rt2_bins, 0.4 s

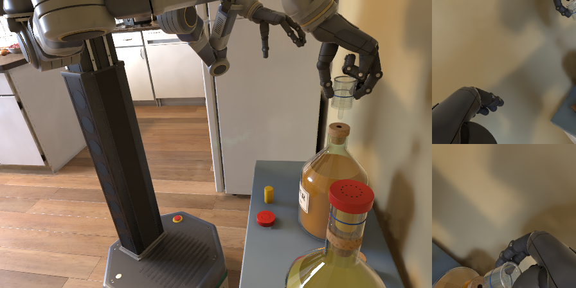R 641 -4 1042, 0 1 -100, 88 47 1, 29, tips 15 24 124, 24 67 125, 5 69 125, -10 43 56, -22 42 51. L 388 321 1040, 33 -2 -94, -94 3 -33, 96, tips 15 12 123, 21 -106 124, 4 -106 125, -13 -107 122, -28 -104 102. Base. Camera 744 -550 1233, -52 70 -48, 83 55 -9

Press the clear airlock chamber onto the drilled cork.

0 128 129 115 128 128 128 217 128 128 128 128 128 128 128 128 128 128 128 128 128 128 128 128 128 128 128 128 128 0 128 128 128 128 128 128 128 128 128 128 128 128 128 128 128 128 128 128
